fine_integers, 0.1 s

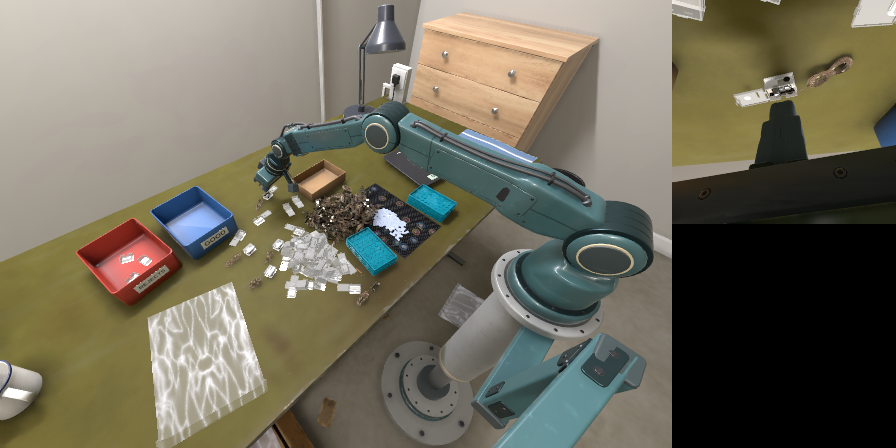R 735 168 780, 48 15 -87, -30 95 0, 0. Camera 78 448 1364, 49 -44 -75, -67 -75 0
73501,16812,78044,-3930,25910,1068,0

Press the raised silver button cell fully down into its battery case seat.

73502,16811,77743,-3935,25911,1071,423
